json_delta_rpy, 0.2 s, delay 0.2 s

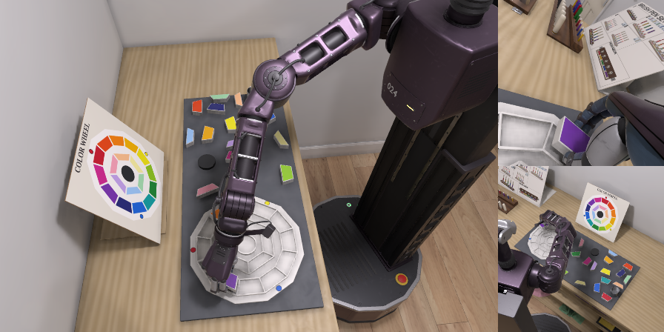R 598 112 54, 0 0 -100, 76 65 0, 27, tips 12 20 104, 20 59 105, 6 59 105, -9 35 47, -18 35 43. Base. Camera 661 407 893, -23 -54 -81, -91 41 -2

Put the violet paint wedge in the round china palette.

{"arm": {"position": {"x": 0.2, "y": 0.0, "z": -4.1}, "grip": 0.15}}
